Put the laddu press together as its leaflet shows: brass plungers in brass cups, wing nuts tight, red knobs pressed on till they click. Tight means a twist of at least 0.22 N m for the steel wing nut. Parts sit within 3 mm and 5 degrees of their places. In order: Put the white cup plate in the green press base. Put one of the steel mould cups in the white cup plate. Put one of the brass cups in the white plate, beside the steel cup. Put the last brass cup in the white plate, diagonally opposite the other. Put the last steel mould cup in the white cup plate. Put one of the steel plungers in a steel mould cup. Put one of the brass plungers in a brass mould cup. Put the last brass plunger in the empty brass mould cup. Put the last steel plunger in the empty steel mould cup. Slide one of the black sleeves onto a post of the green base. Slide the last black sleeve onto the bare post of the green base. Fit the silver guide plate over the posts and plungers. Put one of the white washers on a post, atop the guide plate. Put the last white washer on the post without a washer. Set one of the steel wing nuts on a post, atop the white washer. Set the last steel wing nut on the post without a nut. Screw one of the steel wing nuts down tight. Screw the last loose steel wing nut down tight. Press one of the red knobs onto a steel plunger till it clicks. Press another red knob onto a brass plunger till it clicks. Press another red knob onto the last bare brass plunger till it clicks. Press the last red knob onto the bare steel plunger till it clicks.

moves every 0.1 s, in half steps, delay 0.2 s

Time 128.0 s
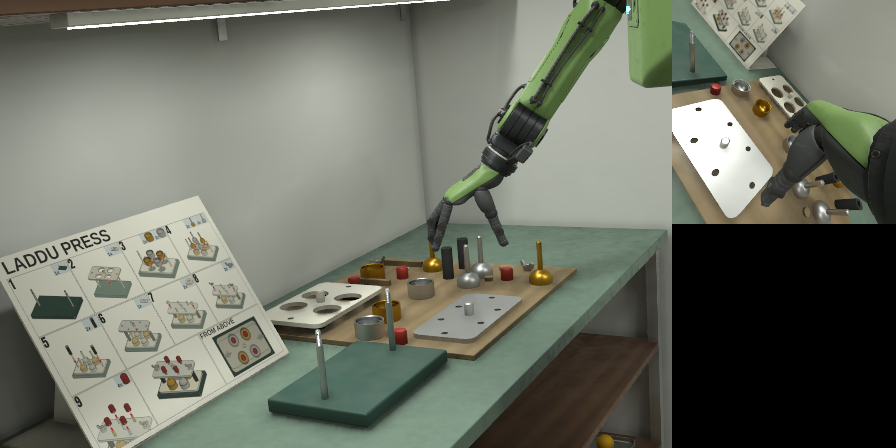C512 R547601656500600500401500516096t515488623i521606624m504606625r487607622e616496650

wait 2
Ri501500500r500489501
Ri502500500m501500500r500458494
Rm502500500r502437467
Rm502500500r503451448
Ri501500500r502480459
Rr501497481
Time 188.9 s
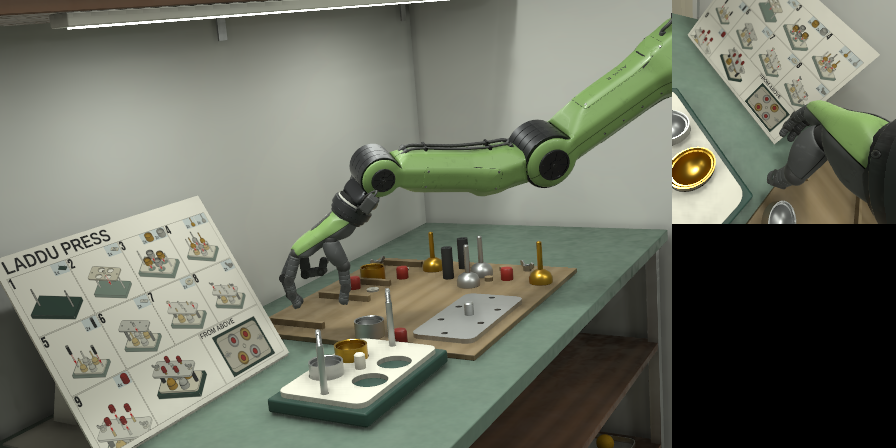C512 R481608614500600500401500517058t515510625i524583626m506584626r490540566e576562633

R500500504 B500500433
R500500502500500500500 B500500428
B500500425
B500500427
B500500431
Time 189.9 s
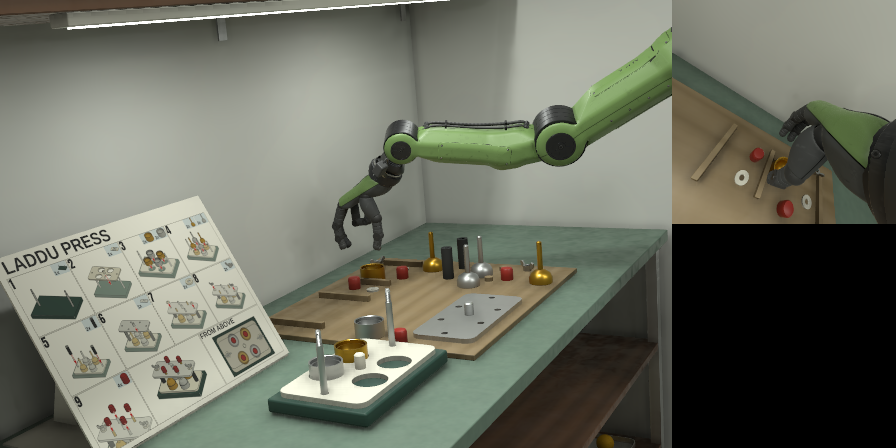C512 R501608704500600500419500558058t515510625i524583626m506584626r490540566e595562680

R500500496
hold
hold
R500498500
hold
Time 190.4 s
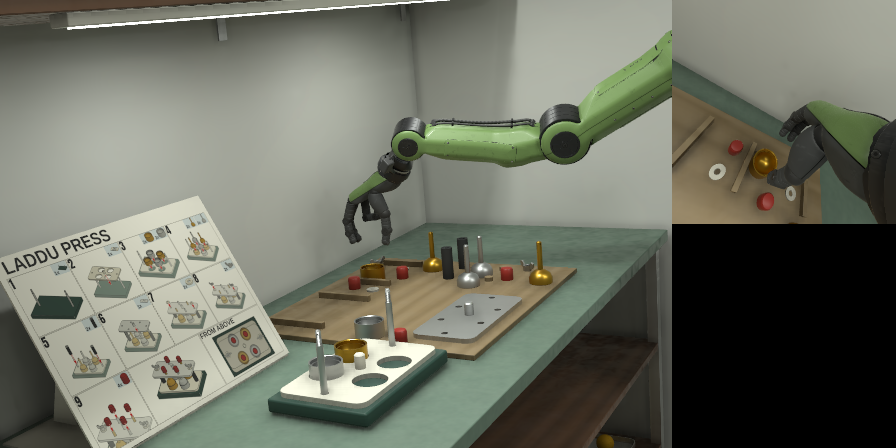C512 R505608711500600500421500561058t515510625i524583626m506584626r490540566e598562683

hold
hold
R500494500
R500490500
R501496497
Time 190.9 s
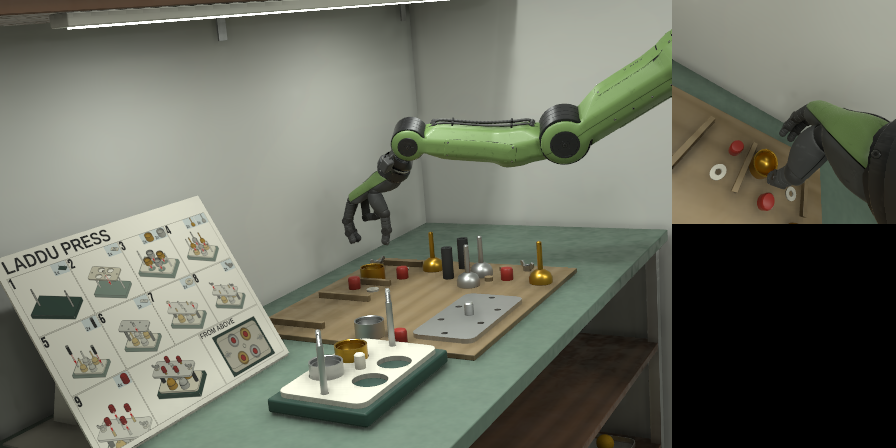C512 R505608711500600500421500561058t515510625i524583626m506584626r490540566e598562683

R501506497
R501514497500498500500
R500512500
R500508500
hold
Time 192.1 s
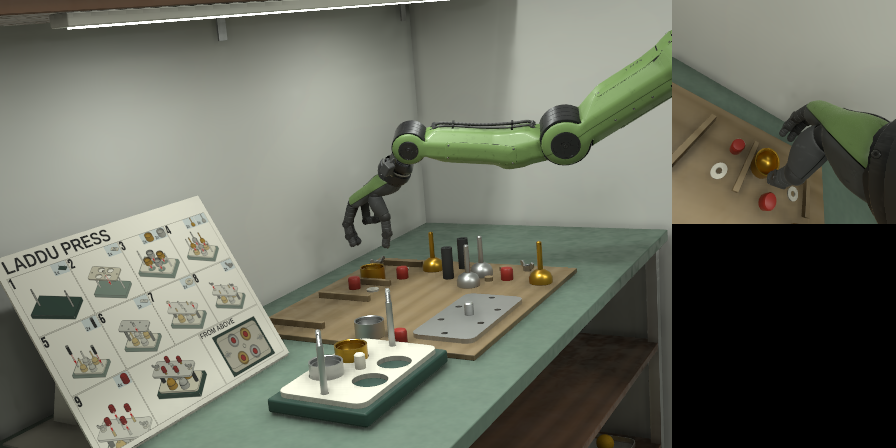C512 R505610711500600500420500560058t515510625i524583626m506584626r490540566e598562683

R500552500500494500500
R500548500500494500500
R500534500
R500520500500498500500
R500508500
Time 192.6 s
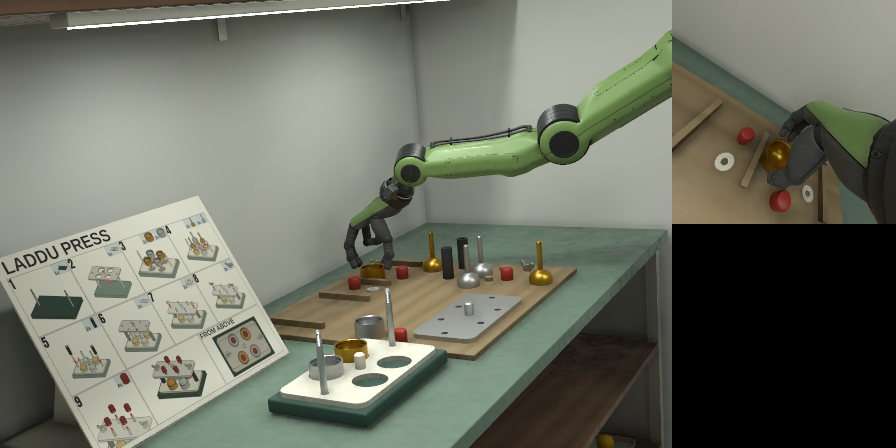C512 R505620710500600500418500557058t515510625i524583626m506584626r490540566e597562681

hold
hold
Rt500505500i500495500m500495500
hold
Ri500495500m500494500
Rt500504500i500495500m500494500
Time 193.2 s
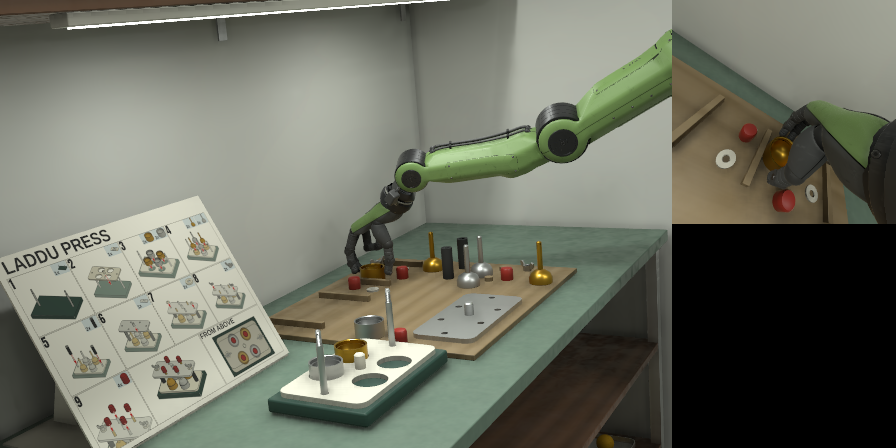C512 R505623710500600500418500557058t515510625i524583626m506583626r490540566e596561681

Ri500494500m500494500
Rt499504500i500494500m500500499
Rt500503500i499499500m500498499
Rt500510498i499497499m500495498r500500498
Rt501517497i499493498m500491498r500500497
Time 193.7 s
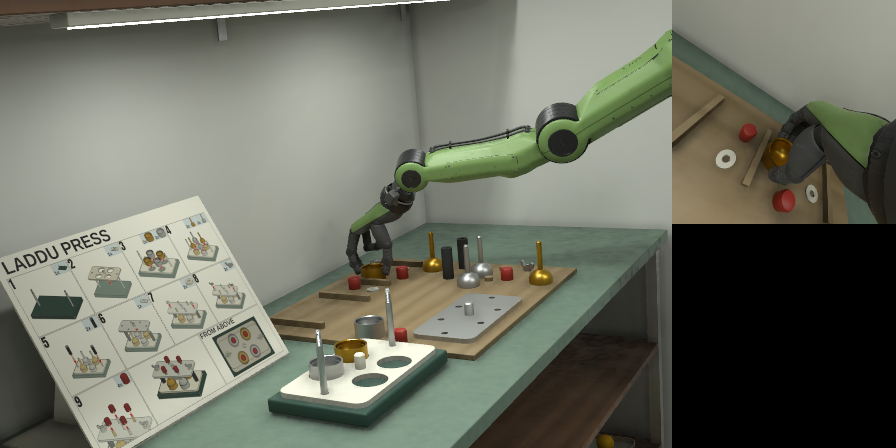C512 R505623710500600500418500557045t515515625i524575626m506576625r490540566e596561681

Rt501518497i499491499m500491498r500500497
R499494498t501518497i499490499m500490498r500500497
R499486498r500500497
R496468497500502500500i499491498r500500497
R498448497500504500500r500501497
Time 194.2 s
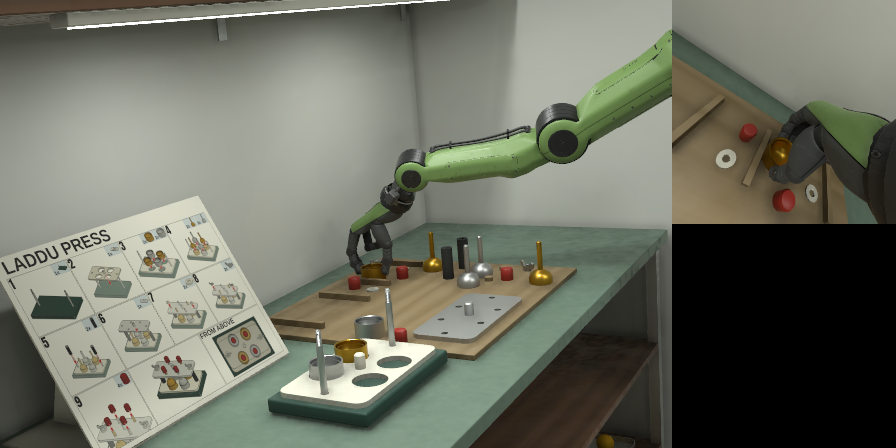C512 R505623710500600500418500557042t516517624i524574626m506575625r490540562e596561681

R497436483
R499432462500498500500r500501498
R496444436500490500500
R496464415500482500500r500501498
R497482408500478500500
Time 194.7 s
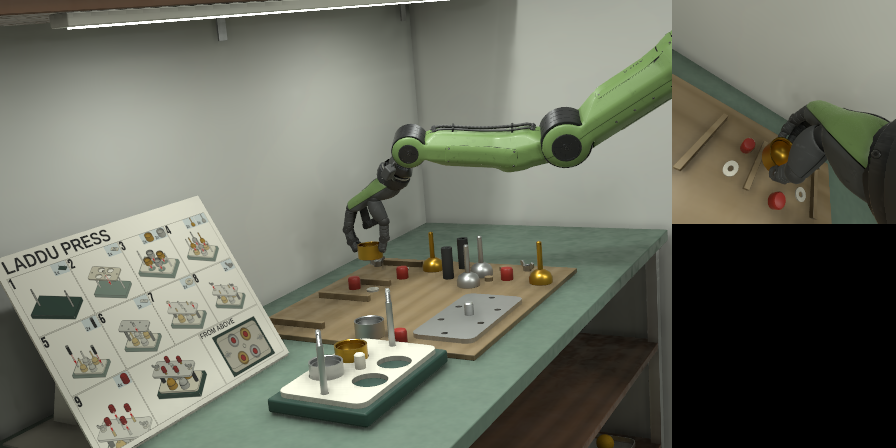C512 R504609705500600500418500557042t516517625i524574625m506575625r490541558e598563681

R496492420500480500500
R496496440500484500500
R497498458500488500500
R499498478
R499498489
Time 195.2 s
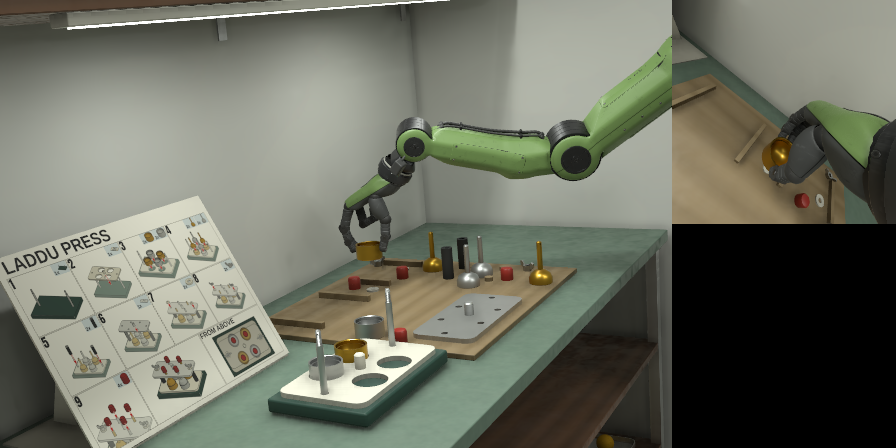C512 R503606686500600500409500542042t516517625i524574625m506575625r490542556e599568674

R500498496
hold
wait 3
B500500507
B500500518
B500500533
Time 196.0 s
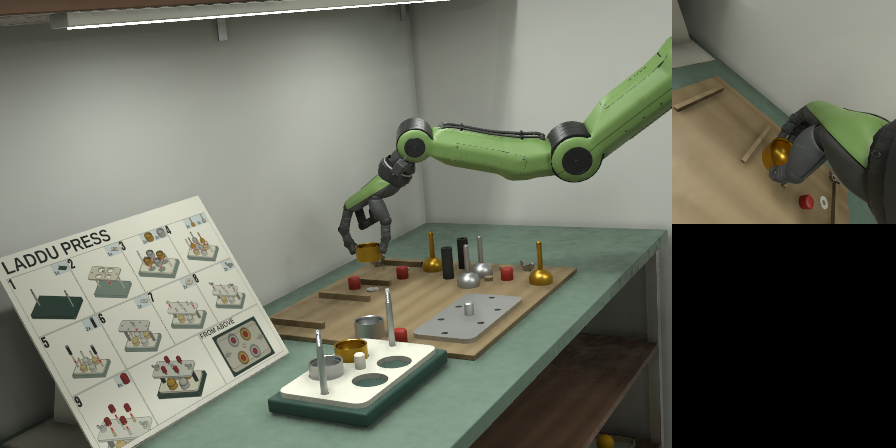C512 R503606684500600500409500541042t516517625i524574625m506575625r490542556e599569673

R498498496 B500500545
R499498494 B500500557
B500500565
R501498497502498499500 B500500572
B500500576
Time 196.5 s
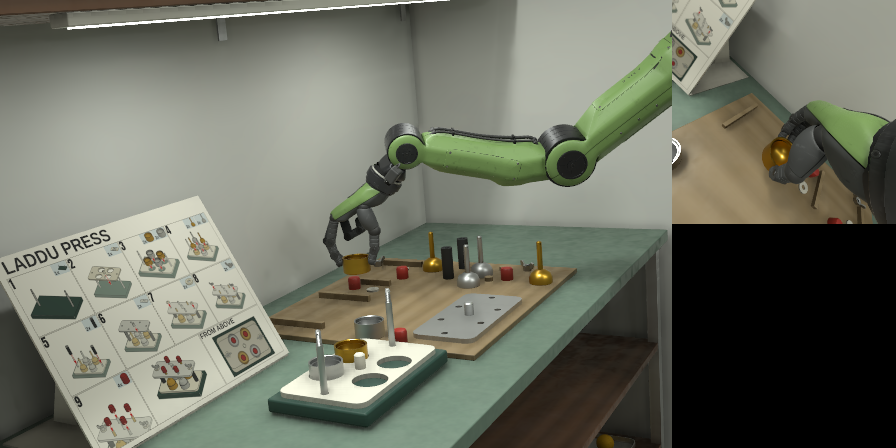C512 R495606659500600499404500529042t516517625i524574625m506575625r490542556e592568661

R499496498500500500500 B500500578
B500500577
B500500574
R502498502 B500500569
B500500561
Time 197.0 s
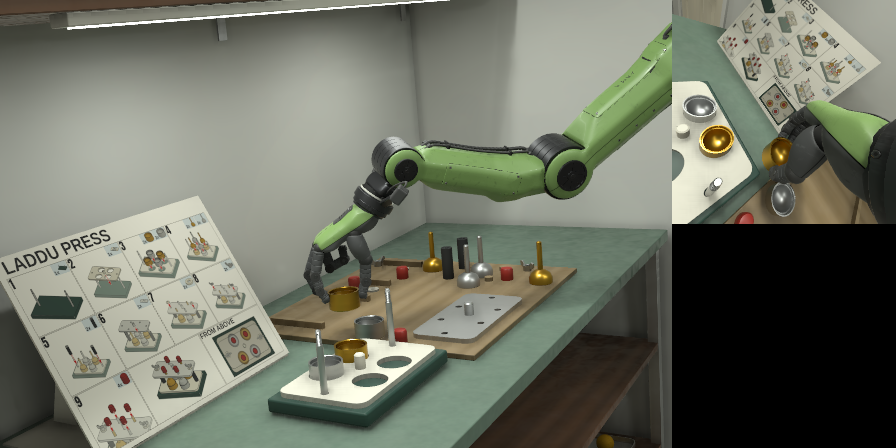C512 R490606611500600500400500504042t516517625i524574625m506575625r490542556e583568633

B500500550
B500500538
R500498502 B500500525
R500498504 B500500512
hold
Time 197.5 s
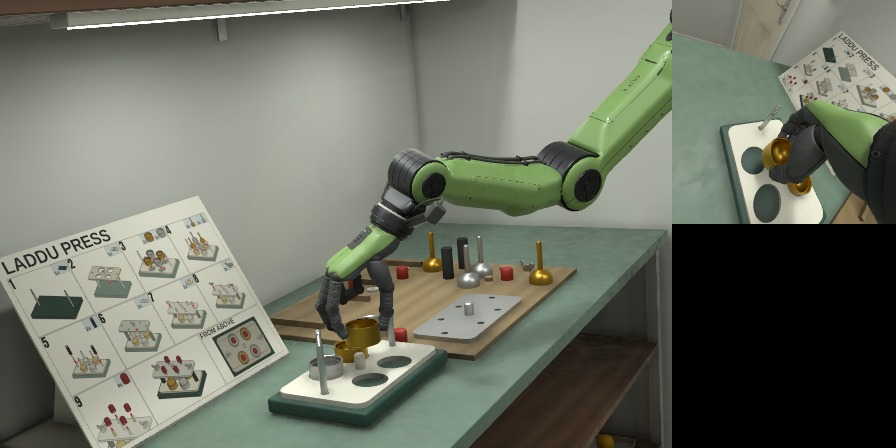C512 R497606565500600500402500481042t516517625i524574625m506575625r490542556e581568611

hold
hold
hold
R500492500500500500500
R500488502
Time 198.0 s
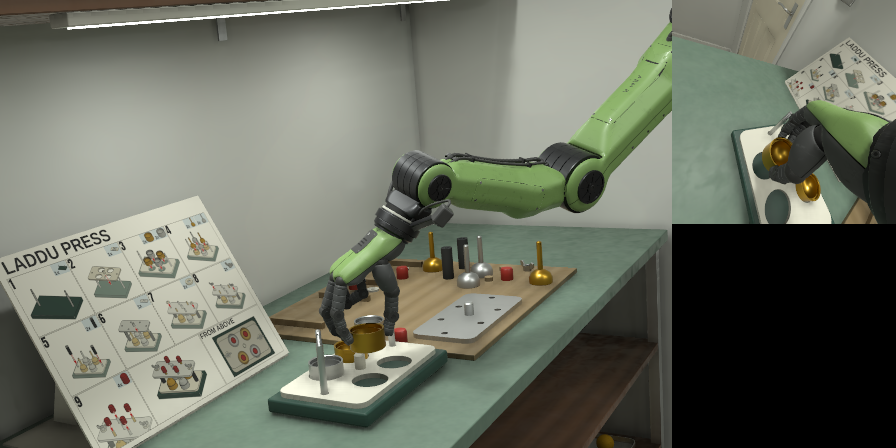C512 R498606562500600500402500479042t516517625i524574625m506575625r490542556e581568609

R500500502
R502520502
R502538502
R502542500500498500500
R502532500
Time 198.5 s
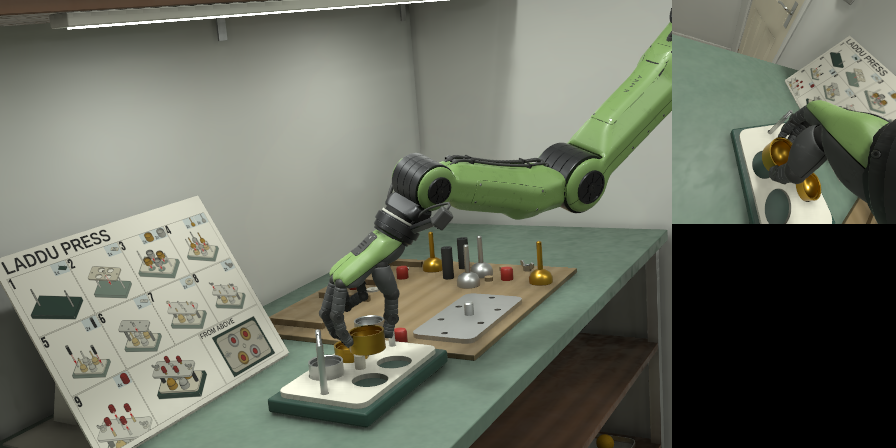C512 R497608562500600500402500479042t516517625i524574625m506575625r490542556e581569609

R500518500
R500508500
hold
hold
hold
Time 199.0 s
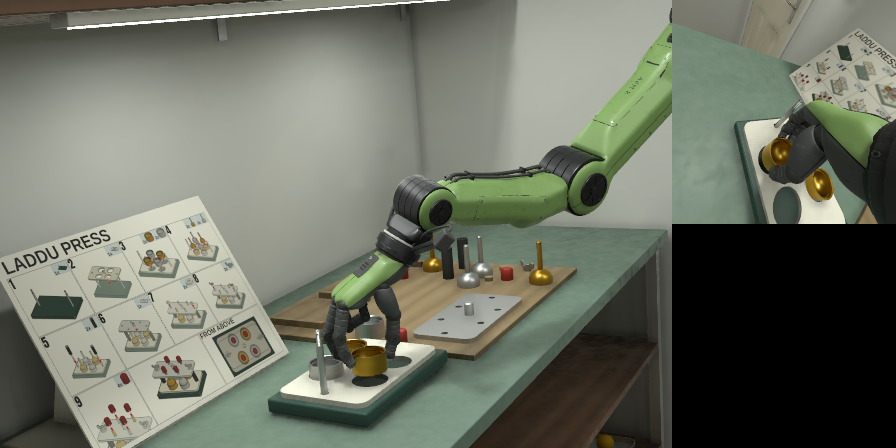C512 R497614562500600500402500478042t516517625i524574625m506575625r490542556e582570609

Rt500518496r500501500
hold
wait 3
R502496498
hold
hold
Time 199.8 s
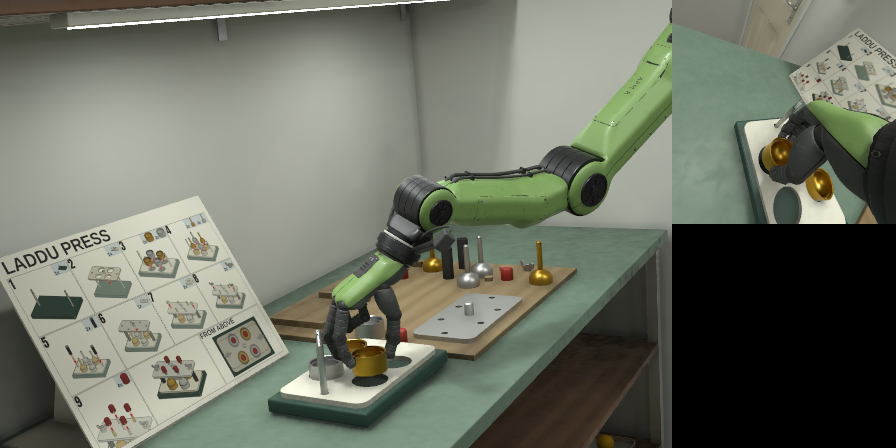C512 R498614562500600500402500478042t515517624i524574625m506575625r490543556e582570609

hold
R500500500500498500500
R500504498502496502500
R500506498502494504500
R502508498502494504500
R500508498502496502500
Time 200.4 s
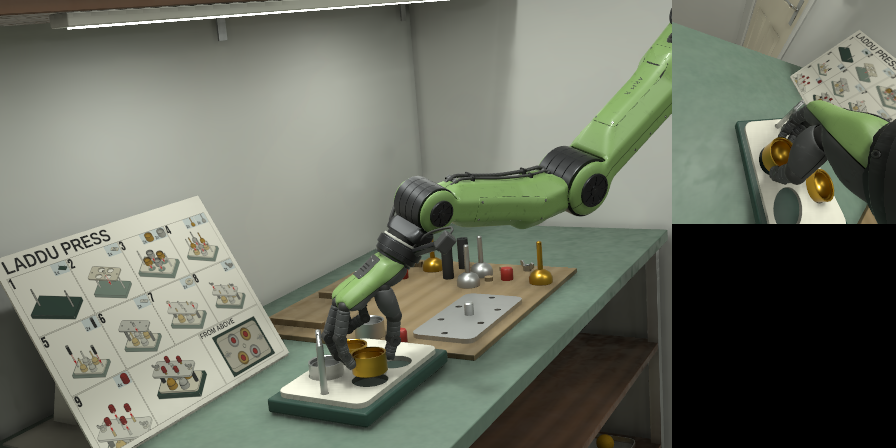C512 R497615562499600501403500476042t515517624i524574625m506575625r490543556e583570609

R500508498
R500506500500498500500
R502506500
R502506500
R502508500
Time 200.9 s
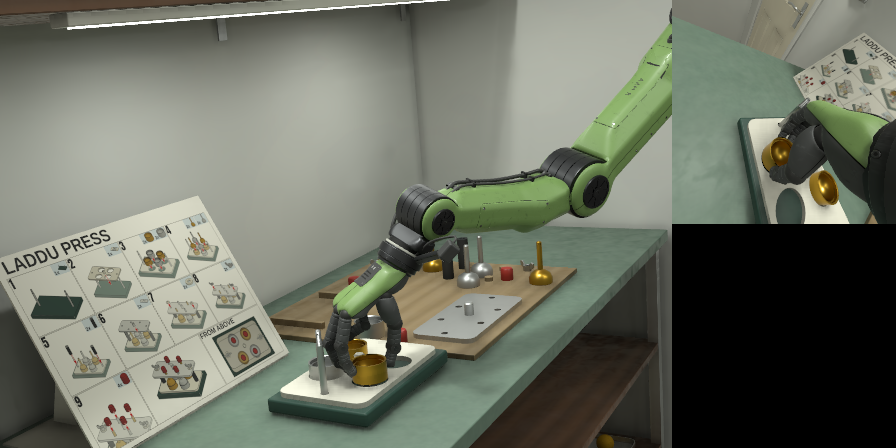C512 R497618562498600502404498473042t515517624i524574625m506575625r490543556e583571609

R500508500
R502510498
R502508496500498500500
Rt504517497
hold
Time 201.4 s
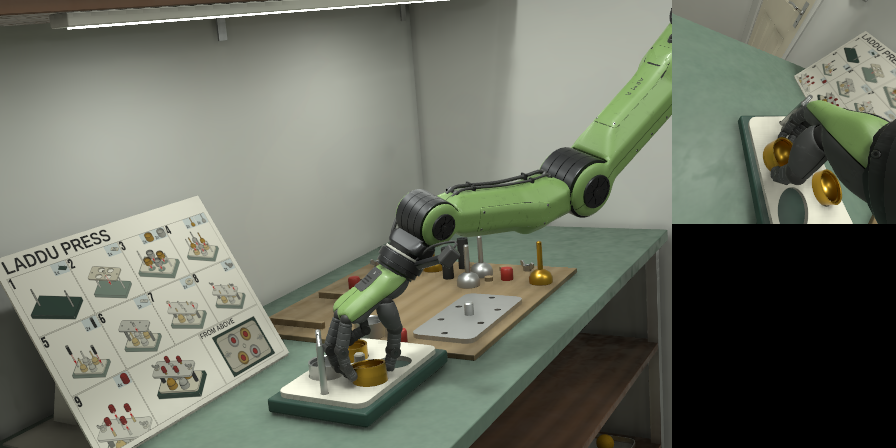C512 R497619562498600501404498473042t513517624i524573625m506575626r490543556e583571609

hold
R500502498t502509499i500496499m500495499
R500496498500500500500t499500500i500500501m500500501
R500492498t500499500i500502500m500502500
R500490498t500498500i500503500m500503500
R500482500t500497500i500504500m500503499
R501474506500502500500t501494500i500508500m500506499r500499502
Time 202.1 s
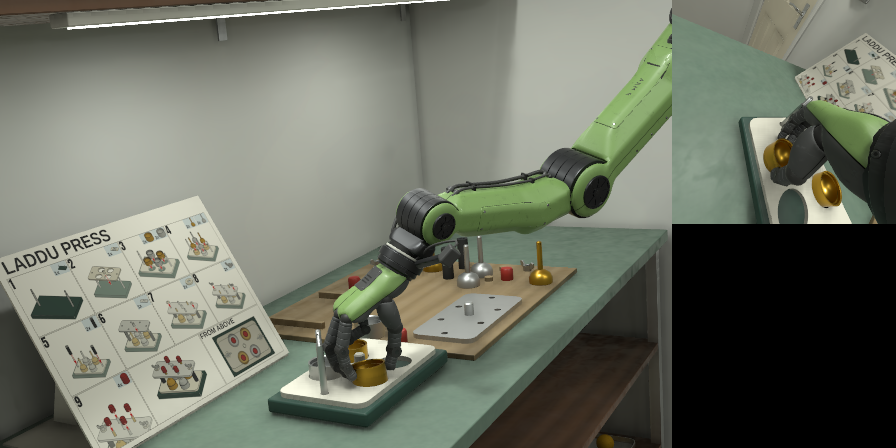C512 R497619561497600501404498472046t513515624i524575626m506578626r490543556e583571609

R508458513500506500500t501495500r500498506
R519446526500512500500t502498500r500497507
R535442557500522500500m501501500r500499506
R548452588500532498500r500500504
R547466614500544498500
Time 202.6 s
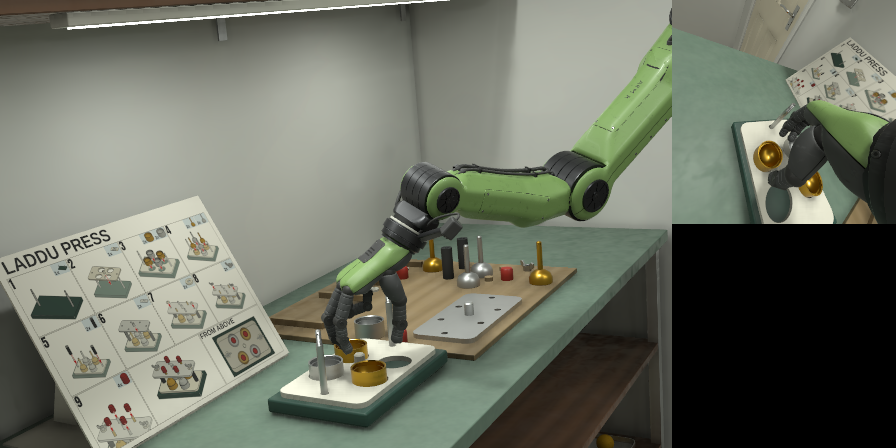C512 R500608565497600501402497478058t514510624i524583625m506584625r490540563e584572612

R535478627498552498500
R521490627498558498500
R508496620500560496500
R494500614500562496500
R483502607500560498500
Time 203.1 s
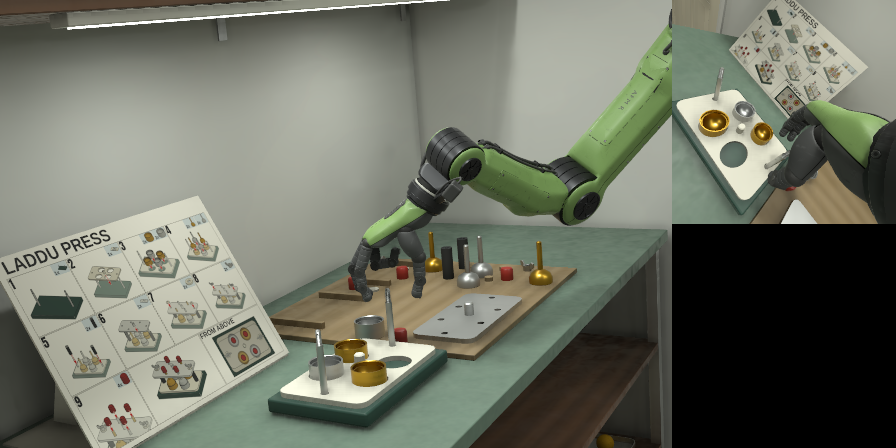C512 R509601595498600500402498522058t515510624i524583625m507584625r490541565e587579634

R472506601500556500500
R465510590500550500500
R464516568500534500500
R468524547500518500500
R483528524
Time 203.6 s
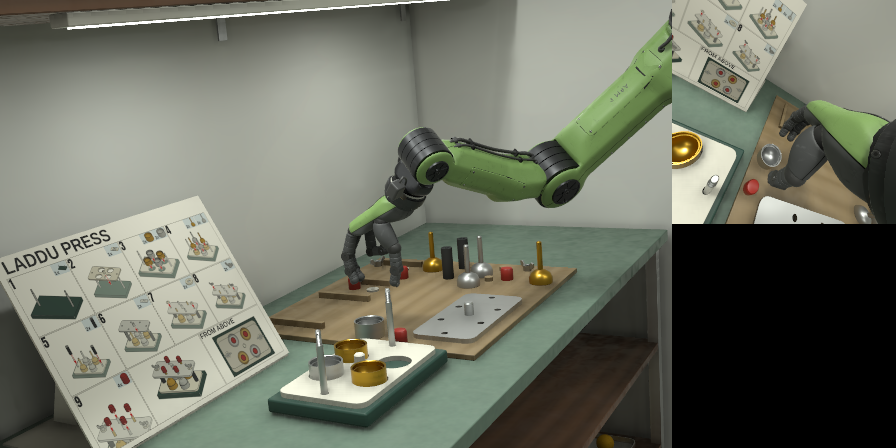C512 R503603620500600500424500565058t515510624i524583625m507584625r490541565e582573645

R497524510
R502514502500498500500
hold
hold
hold
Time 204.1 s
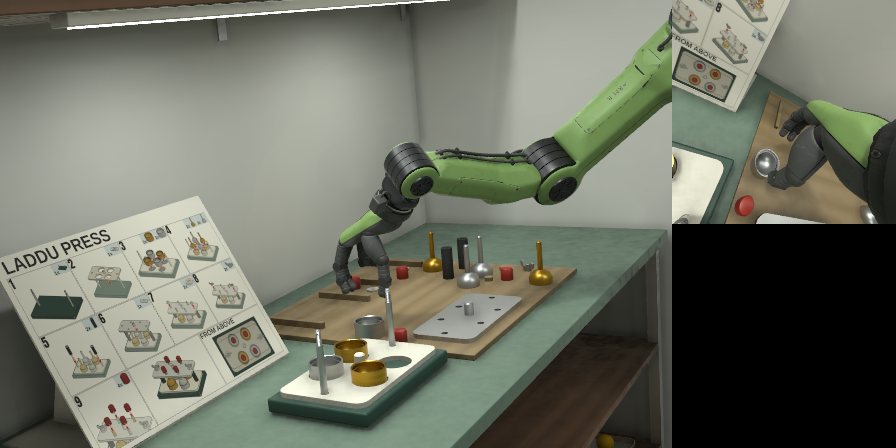C512 R499609625500600500427500568058t515510624i524583625m507584625r490541565e581572646

hold
R502508500500498500500
R502516500500496500500
R500532498500494500500
R500544498500490500500
R500550500500488500500
R502548500500488502500
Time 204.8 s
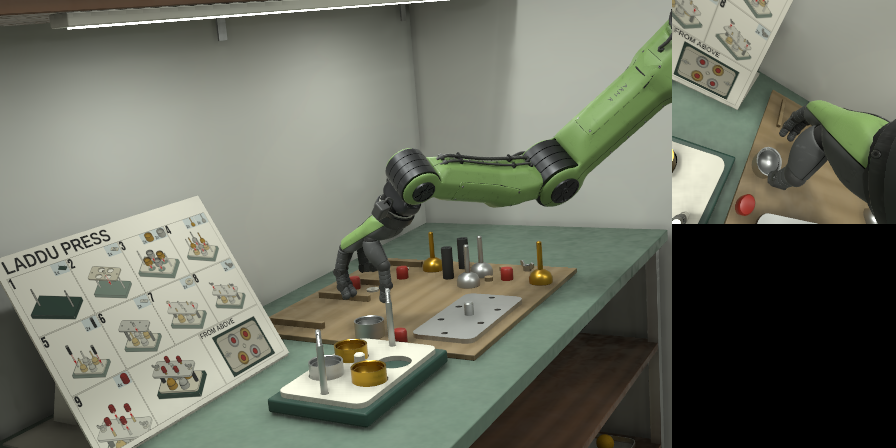C512 R500612625500600500425500566058t515510624i524583625m507584625r490541565e582573646

R500536500500492502500
R502524500500494500500
R500510498
hold
hold
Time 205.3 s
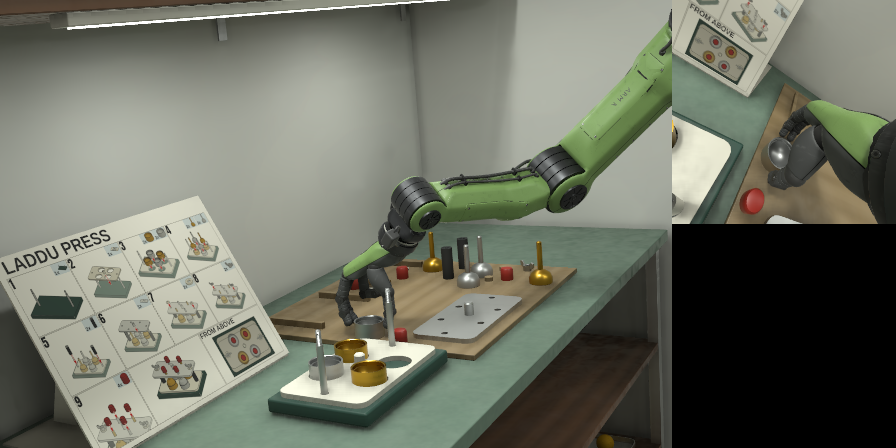C512 R500623625500600500420500560058t515510624i524583625m507584625r490541565e585576646

hold
Rt500506500i500495500m500495500
hold
Ri500495500m500495500
Rt500504500i500495500m500495500
Rt500504500i500495500m500495500
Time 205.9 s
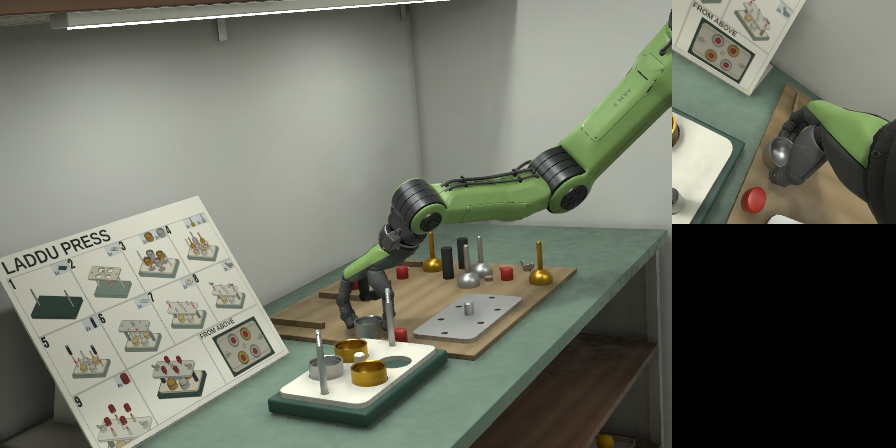C512 R500623625500600500420500559049t515515624i524579625m507579625r490541565e585576646

Rt500499500i499500500m500498500
Rt500506499i499497499m500498499
Rt501513498i499494499m500495498r500500497
Rt501518497i499492499m499492498
Rr500500497
R500494500t502517497i499490498m500491498r500500497
R498486500500502500500
